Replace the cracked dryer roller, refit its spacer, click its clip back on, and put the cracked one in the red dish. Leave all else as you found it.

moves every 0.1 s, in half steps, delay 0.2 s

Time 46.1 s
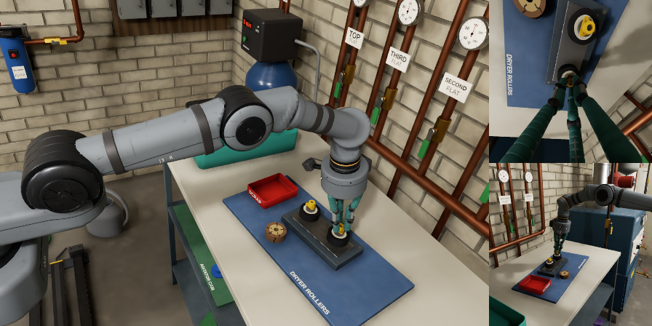C536 R571663415520598508490494599015e503578387

R500496500500500500512
hold
hold
hold
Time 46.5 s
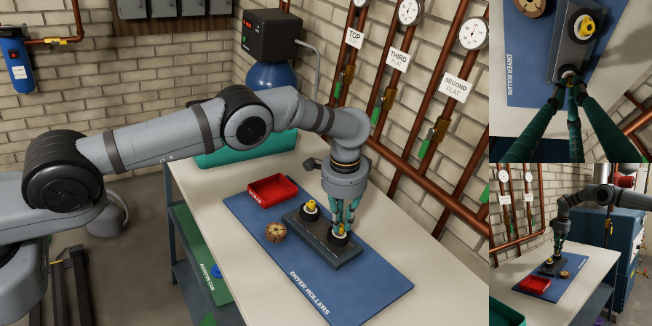C536 R571663415520598508490494599018e503578387

R500500500500500500540
R499488501500500500540
R491474503500500500540
R467476509501500501540
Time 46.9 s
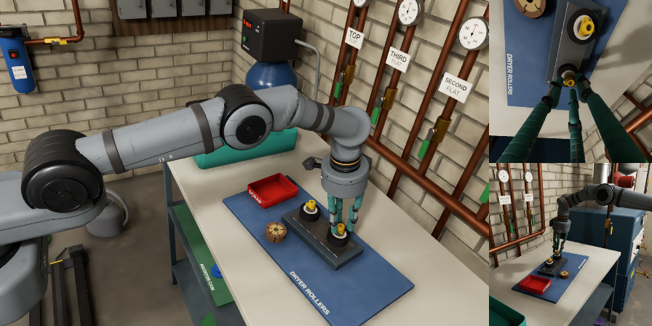C536 R571662415520598508490494599034e503578387

R440490515501500504500
R417504520500500506500
R403514522501500507500
R397524525500500508500
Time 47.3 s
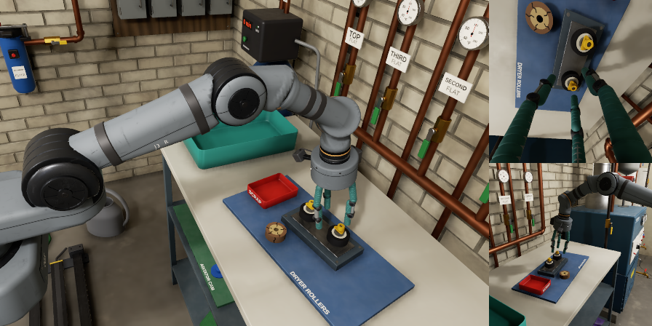C536 R562659418518598509490493599069e500567388

R400534522500500508500
R413542518500500508500
R430544516500500508500
R456540511
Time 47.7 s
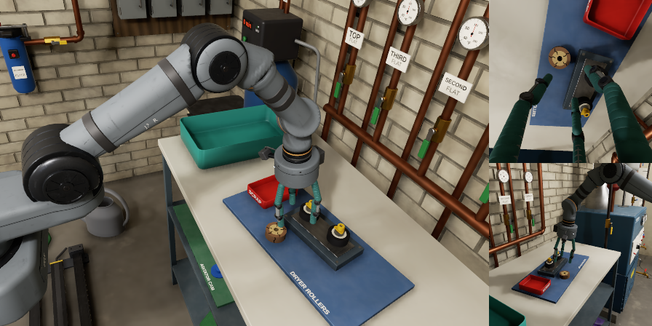C536 R541664423514599510491491599078e491555393

R479532503
R493518498
hold
hold
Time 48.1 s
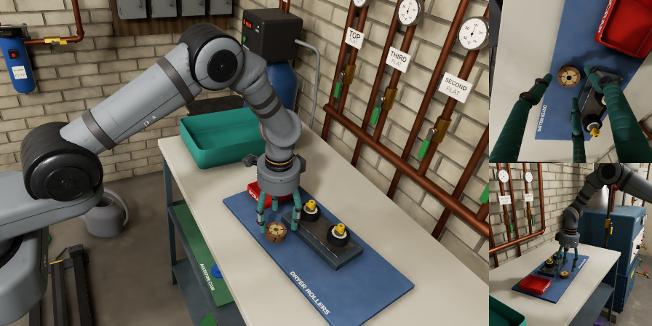C536 R533672425511599510491491599078e489556397

hold
R503520503501500499490
R506542503
R503544500
R500530500
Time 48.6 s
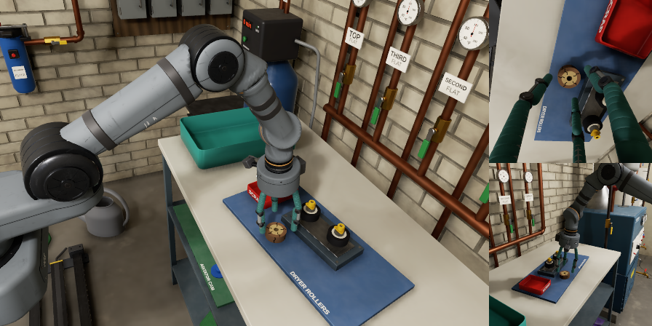C536 R533674425511599510491491599078e490558398

R500514500
hold
hold
R500500500500500500460
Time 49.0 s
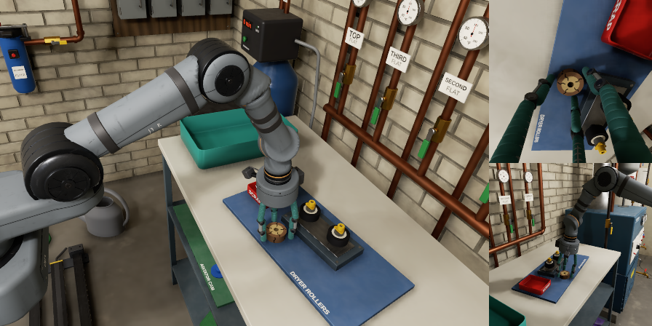C536 R533681425511599510491491599068e492563399

R500500500500500500460
R500500500500500500460
R500500500500500500460
R500500500500500500490
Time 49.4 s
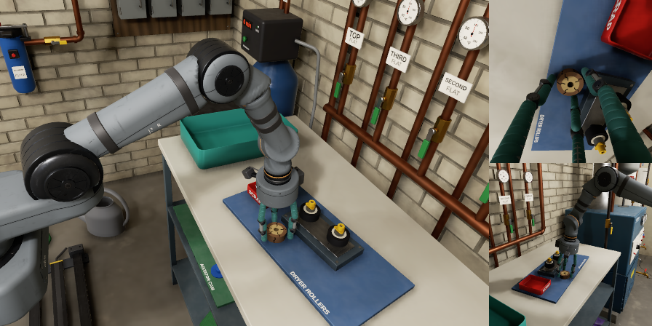C536 R533681425511599510491491599060e492563399

R500500500500500500490
R500500500500500500490
hold
hold
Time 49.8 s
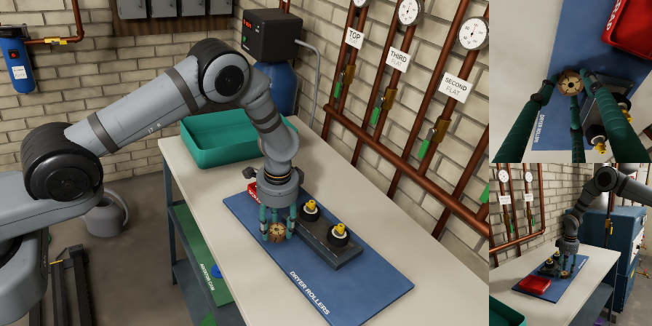C536 R533681425511599510491491599055e492563399

R500490500
R500478500
R500472500
R499476499
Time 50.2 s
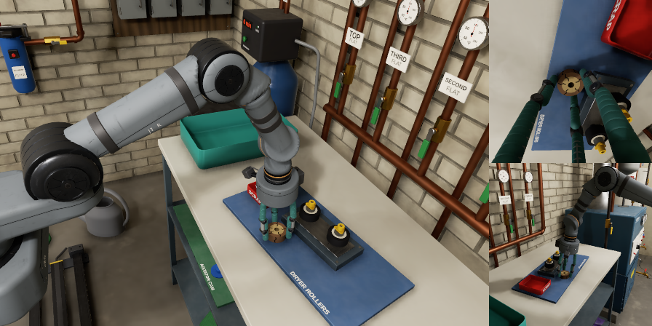C536 R533680425511599510491491599055e492562399

R500488500
hold
R500500500
hold
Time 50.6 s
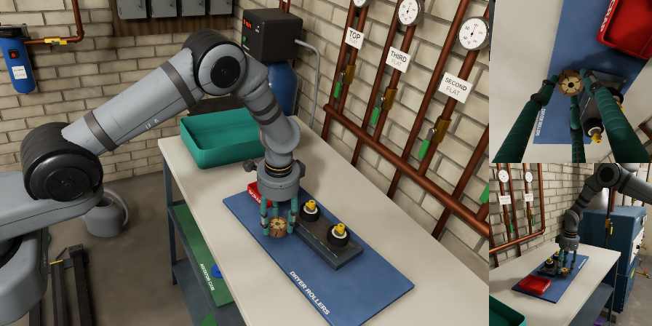C536 R533675425511599511491490599055e491559398

R500498503
R499492520
R499484540
R496478569500502500500
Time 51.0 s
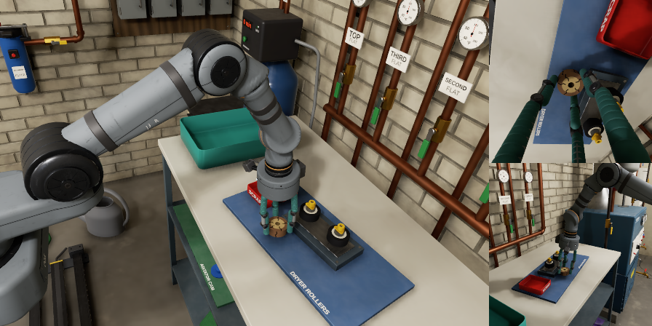C536 R533675425511599510491491599055e491559398

R495478595
R496482607
R496486607
R496490602
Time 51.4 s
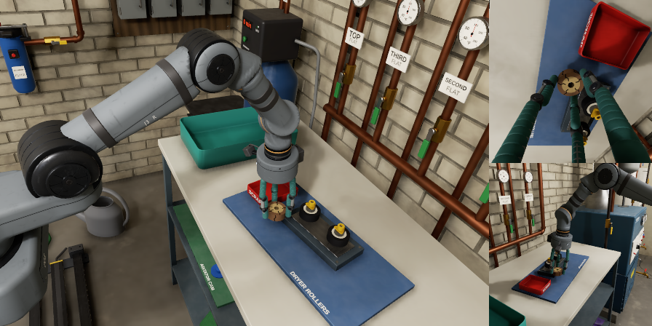C536 R533671439511599510492490599055e487561405

R497492590
R499498566
R501502540503502497500
R502502517
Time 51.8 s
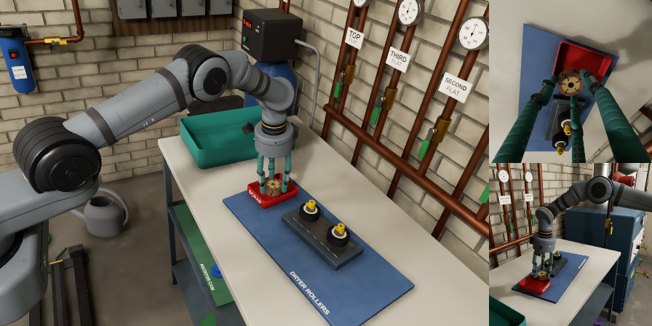C536 R531669461511599510492491599055e483573417

R503500506
hold
hold
R501510501
